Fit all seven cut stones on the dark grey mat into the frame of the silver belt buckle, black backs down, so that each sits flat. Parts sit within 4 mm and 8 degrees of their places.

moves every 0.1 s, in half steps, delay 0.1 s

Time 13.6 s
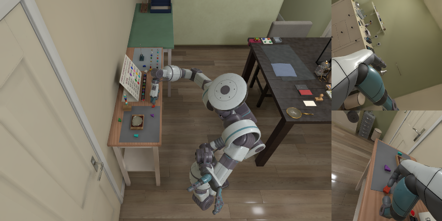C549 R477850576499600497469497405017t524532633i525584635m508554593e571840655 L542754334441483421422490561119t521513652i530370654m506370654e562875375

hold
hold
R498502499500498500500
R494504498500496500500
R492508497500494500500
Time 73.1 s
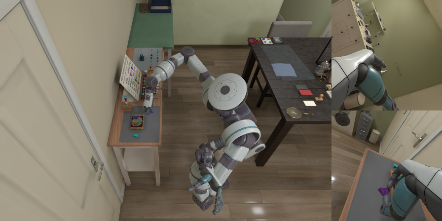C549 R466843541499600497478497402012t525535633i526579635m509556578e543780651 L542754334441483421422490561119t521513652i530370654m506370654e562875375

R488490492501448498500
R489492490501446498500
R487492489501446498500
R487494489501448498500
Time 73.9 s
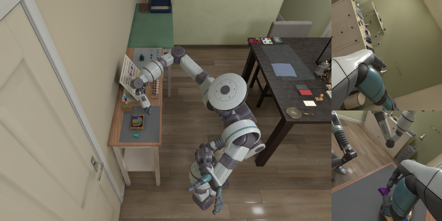C549 R461840537501600497553497415012t525535633i526579635m509556578e521770633 L542754334441483421422490561119t521513652i530370654m506370654e562874375

R485500488503448499500
R485500488502446501500
R487500489502446501500
R486500487502448501500
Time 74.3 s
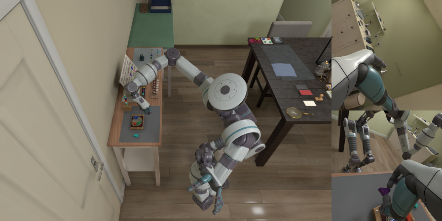C549 R458840535502600497581497441012t525535633i526579635m509556578e510767621 L542754334441483421422490561119t521513652i530370654m506370654e562874375

R486502487503448499500
R485502488504448499500
R485504488504446501500
R484504486502446501500
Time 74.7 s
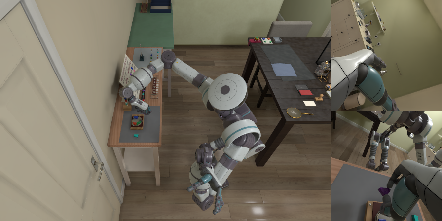C549 R455840532503600499597496475012t525535633i526579635m509556578e502766609 L542754334441483421422490561119t521513652i530370654m506370654e562874375

R484504486502448501500
R484506486502448501500
R484506486502450501500
R483508488502454501500
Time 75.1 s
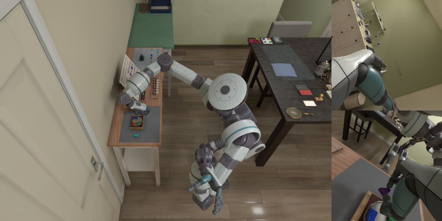C549 R452841529504600500599496513012t525535633i526579635m509556578e496765598 L542754334441483421422490561119t521513652i530370654m506370654e562874375

R483510488502462501500
R484514486502472501500
R486518487501482503500
R489520490
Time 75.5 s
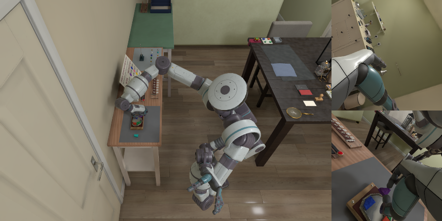C549 R448843526504600501593496537012t525535633i526579635m509556578e492766591 L542754334441483421422490561119t521513652i530370654m506370654e562875375

R493518495
R496510499t499509496
hold
R500500500
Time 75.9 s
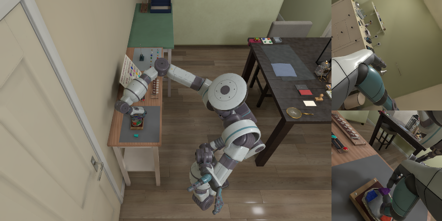C549 R447846525503600501592497539012t524535633i526579635m509556578e491767590 L542754334441483421422490561119t521513652i530370654m506370654e562875375

hold
hold
R499504502500502500500
R497506501500504500500
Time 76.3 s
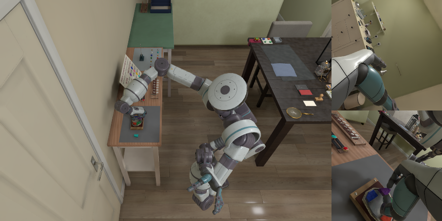C549 R447847526503600501592497539012t524535633i526579635m509556578e492767590 L542754334441483421422490561119t521513652i530370654m506370654e562875375

R497506503500504500500
R497506501
R497510501500502500500
R498510499
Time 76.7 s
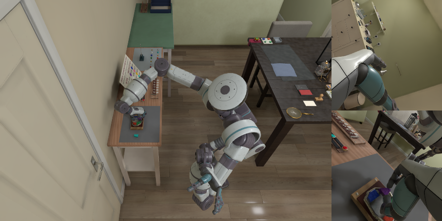C549 R446848526503600501593497537012t524535633i526579635m509556578e491768590 L542754334441483421422490561119t521513652i530370654m506370654e562875375

R498506499
R498504499
R500506500
R500508500
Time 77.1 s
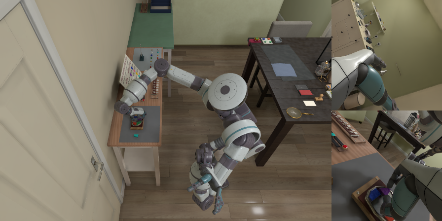C549 R446850526503600501593497536012t524535633i526579635m509556578e491768590 L542754334441483421422490561119t521513652i530370654m506370654e562875375

R500510500
R500510500
R500510500
R500500500
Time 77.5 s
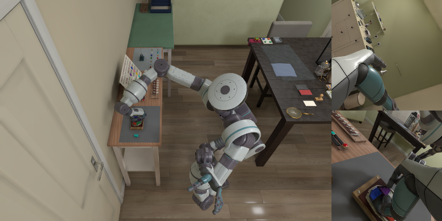C549 R446851526503600501593497536012t524535633i526579635m509556578e491769590 L542754334441483421422490561119t521513652i530370654m506370654e562875375

hold
hold
hold
hold
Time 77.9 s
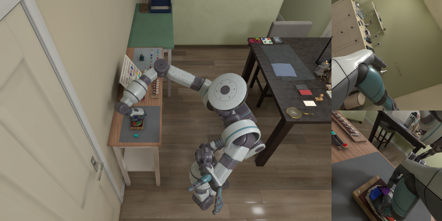C549 R446851526503600501593497536012t524535633i526579635m509556578e491769590 L542754334441483421422490561119t521513652i530370654m506370654e562875375

hold
R499500504
R497500509
R498500512
R499500510
hold
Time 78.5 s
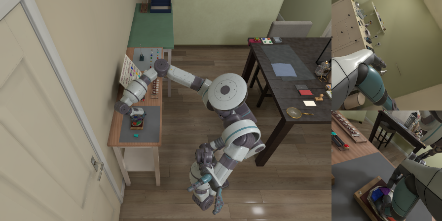C549 R446851528503600501593497536012t524535633i526579635m509556578e491769591 L542754334441483421422490561119t521513652i530370654m506370654e562875375

R499500502
hold
Rt500506497i502493497
Rt500502499i501498499
Rt500499500i500501500
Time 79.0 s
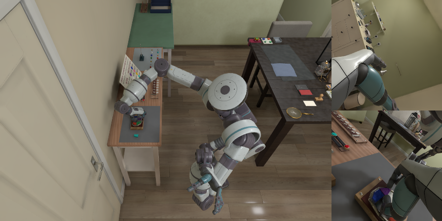C549 R446851528503600501593497536012t524535633i526579635m509556578e491769591 L542754334441483421422490561119t521513652i530370654m506370654e562875375

hold
Rt500498500i499501500
Ri499503500m500499505
Rm500499507
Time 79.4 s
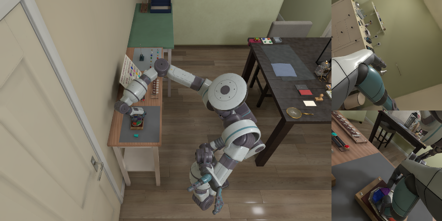C549 R446851528503600501593497536014t524534633i526580635m509556579e491769591 L542754334441483421422490561119t521513652i530370654m506370654e562875375

R500496500m500500507
R500492500m500500507
R499482504m500500506
R500474511500502500500m500499506
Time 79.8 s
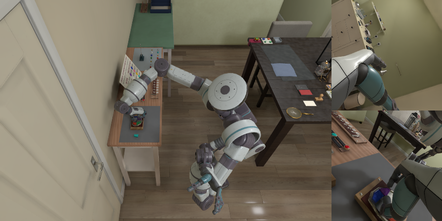C549 R446850528503600501593497536015t524533633i526583635m509555588e492768591 L542754334441483421422490561119t521513652i530370654m506370654e562875375

R502464524500510500500
R503458541500520500500
R502460560499534502500
R503466575498544506500
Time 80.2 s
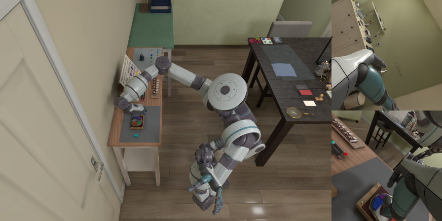C549 R446842534503600501596497527015t524533633i526583635m509554593e496765599 L542754334441483421422490561119t521513652i530370654m506370654e562875375

R506474585497548509500
R508480586496552511500
R507488583497554514500
R506492580497552516500
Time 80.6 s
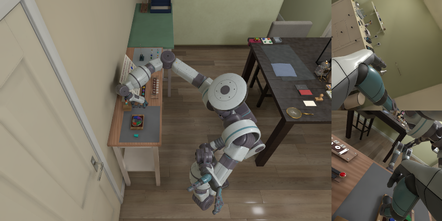C549 R447837551495600500599505491015t524533633i526583635m509554593e509766619 L542754334440483422422490562119t521513652i530370654m506370654e562875375

R507498577496552518500
R508500575496552518500
R507500570493552519500
R506500568492552518500
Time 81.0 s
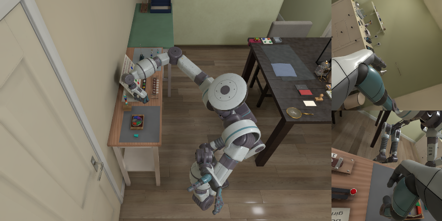C549 R448837567483598502588516455015t524533633i526583635m509554593e525771637 L542754334440483422422490562119t521513652i530370654m506370654e562875375

R506500568492552518500
R506502568492552518500
R507502566490552518500
R507502566488550517500
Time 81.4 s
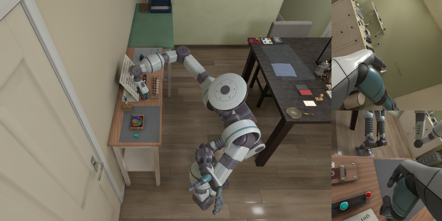C549 R448837581471596505562523424015t524533633i526583635m509554593e543781651 L542754334440483422422490562119t521513652i530370654m506370654e562875375

R507500566487550514500
R505500565487552512500
R503500565485552512500
R503502565485552512500
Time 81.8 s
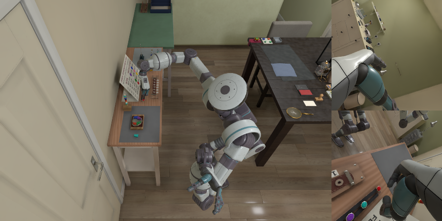C549 R449836595464593509527519406015t524533633i526583635m509554593e559796659 L542754334440483422422490562119t521513652i530370654m506370654e562875375

R505502565484552509500
R505500565483552507500e571566516
R503498565482552509500e564556512
R503500565484552509500e563558507
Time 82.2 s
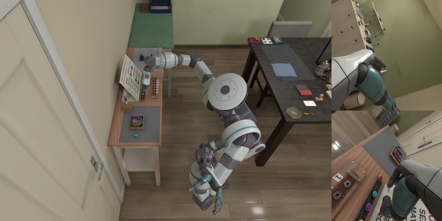C549 R450836609462592511489508401015t524533633i526583635m509554593e574809663 L542754334441483421422490561119t521513652i530370654m506370654e562875375

R503502565485552507500e558558503
R502498562483552507500e552544501
R503502565482552502500e549540500
R502500566481552500500e540532499
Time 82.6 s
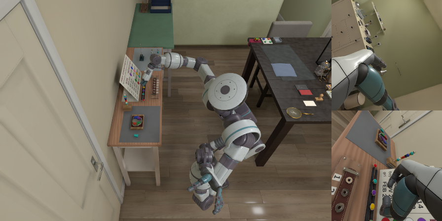C549 R451837623464592514452495412015t524533633i526583635m509554593e585819663 L542754334441483421422490561119t521513652i530370654m506370654e563875375

R500498566481552500500
R500502566482552498500
R500498568482552496500
R502500568481552493500
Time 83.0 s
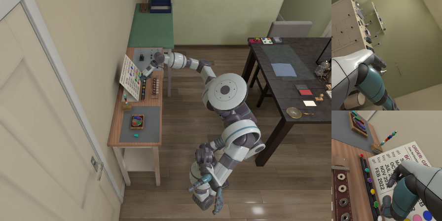C549 R451837636471595513423485438015t524533633i526583635m509554593e590824663 L542754334441483421422490561119t521513652i530370654m506370654e562875375

R502500568482552492500
R501500564484548492500
R499498540491530495500
R499500515499512497500
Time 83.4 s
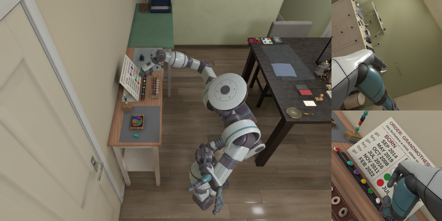C549 R452837650480598509406484470015t524533633i526583635m509554593e592825663 L542754334441483421422490561119t521513652i530370654m506370654e562875375

hold
R501500498
hold
hold
